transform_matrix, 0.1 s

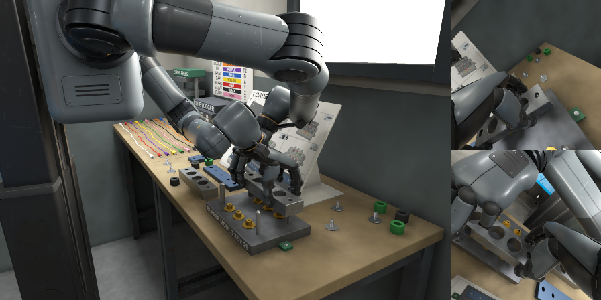R 390 -11 79, 0 1 -100, -97 -24 0, 44, tips 18 16 123, 26 77 125, 6 77 125, -13 42 57. L 419 -137 78, 2 0 -100, -97 -24 -2, 44, tips 16 -17 124, 26 -77 125, 6 -78 125, -14 -43 56. Base. Camera 135 -749 409, 23 92 -30, 97 -25 -3
right matrix: 0.239 -0.971 -0.002 0.390 -0.971 -0.239 0.008 -0.011 -0.008 0.000 -1.000 0.079; gripper: 0.044; thumb: 0.018 0.016 0.123; index: 0.026 0.077 0.125; middle: 0.006 0.077 0.125; ring: -0.013 0.042 0.057
left matrix: 0.242 -0.970 0.016 0.419 -0.970 -0.242 -0.003 -0.137 0.007 -0.015 -1.000 0.078; gripper: 0.044; thumb: 0.016 -0.017 0.124; index: 0.026 -0.077 0.125; middle: 0.006 -0.078 0.125; ring: -0.014 -0.043 0.056
base: 0.000 0.000 0.000

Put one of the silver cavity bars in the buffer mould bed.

right matrix: 0.232 -0.973 -0.001 0.388 -0.973 -0.232 0.013 -0.008 -0.013 -0.003 -1.000 0.077; gripper: 0.029; thumb: 0.019 0.046 0.115; index: 0.025 0.061 0.122; middle: 0.006 0.061 0.119
left matrix: 0.237 -0.971 0.014 0.418 -0.971 -0.237 -0.005 -0.138 0.008 -0.013 -1.000 0.076; gripper: 0.029; thumb: 0.022 -0.047 0.116; index: 0.025 -0.063 0.122; middle: 0.006 -0.062 0.120; ring: -0.013 -0.042 0.057
